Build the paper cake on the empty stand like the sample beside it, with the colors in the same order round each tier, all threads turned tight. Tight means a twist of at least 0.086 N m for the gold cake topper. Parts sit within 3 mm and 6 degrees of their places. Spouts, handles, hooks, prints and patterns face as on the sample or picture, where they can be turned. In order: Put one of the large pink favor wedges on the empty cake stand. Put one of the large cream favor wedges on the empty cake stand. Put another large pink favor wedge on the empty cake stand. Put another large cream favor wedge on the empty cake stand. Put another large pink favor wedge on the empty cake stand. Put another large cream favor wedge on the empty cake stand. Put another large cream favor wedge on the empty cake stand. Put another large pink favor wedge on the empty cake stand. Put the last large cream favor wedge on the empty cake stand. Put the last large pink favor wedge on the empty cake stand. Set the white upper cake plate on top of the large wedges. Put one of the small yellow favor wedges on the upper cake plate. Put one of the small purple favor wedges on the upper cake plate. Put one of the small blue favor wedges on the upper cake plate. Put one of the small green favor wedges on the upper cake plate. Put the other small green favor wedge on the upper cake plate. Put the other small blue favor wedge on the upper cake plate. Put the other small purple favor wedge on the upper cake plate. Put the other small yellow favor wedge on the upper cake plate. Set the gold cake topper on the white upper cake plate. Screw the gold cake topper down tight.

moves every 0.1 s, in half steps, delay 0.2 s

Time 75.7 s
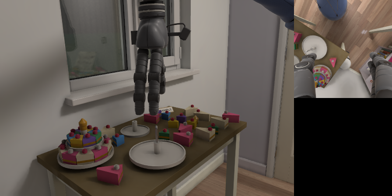C515 R502534391500600500477500403152t500408677i515590678m485590678e556424484

R501498499
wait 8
Rt500501500i500499500m500499500
R503494497t500509500i500491500m500491500
R503492497t500512500i500488500m500488500
R503492497t500511499i500489499m500489499
Rt500508499i500490499m500490499
Rt500506500i500489500m500489500
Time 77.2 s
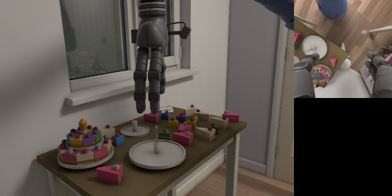C515 R502533391500600499477500403135t500420677i515578678m485578678e556424484

Rt500506500i500488500m500488500
Rt500506500i500488500m500488500
Rt500507500i500488500m500488500
Rt500508500i500488500m500488500
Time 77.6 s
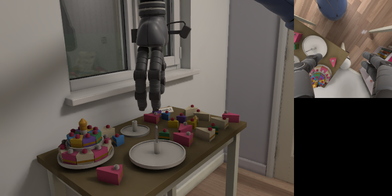C515 R502533391500600499477500403116t500427677i515566678m485566678e557424484

R503496494t500509500i500488500m500488500
Rt500509500i500488497m500488497
Rt500509500i500488492m500488492
Rt500510500i500487486m500487486
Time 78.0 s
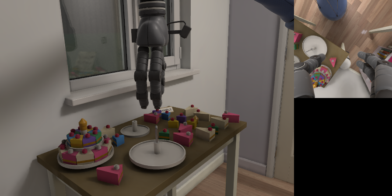C515 R502533390500600499477500403092t500437677i515551678m485551678e557424484

Rt500510500i500488486m500488486
R501498499t500510496i500489490m500489490
R500498500t500512489i500490495m500490495 B499500500
R494498500t500512485i500491499m500491499 B497500500
